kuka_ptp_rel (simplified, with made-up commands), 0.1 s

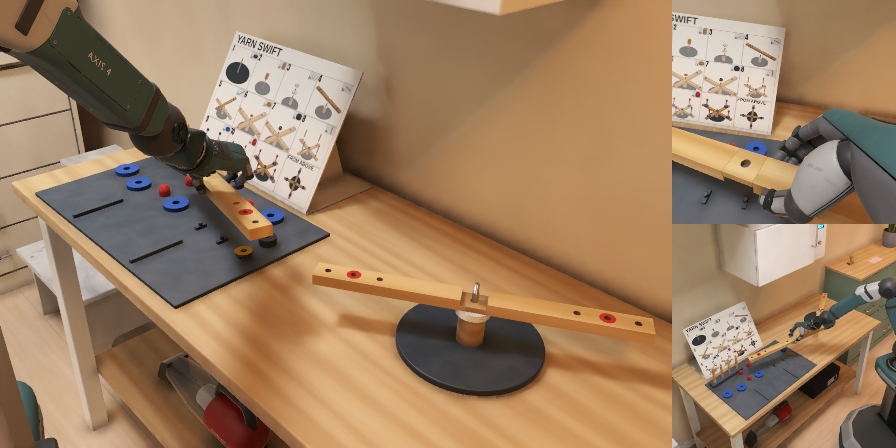R joints 48 17 119 -4 48, 470 -405 156, 55 5 -83, 10 -99 0, 30, tips 15 24 124, 23 69 125, 6 69 125. Torso joints 474. Base. Camera -530 -191 655, 80 -34 -49, -39 -92 1

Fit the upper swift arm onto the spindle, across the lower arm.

PTP_REL {A1 2.17, A2 -1.49, A3 0.21, A4 1.14, A5 0.09}
GRIP(15.1)
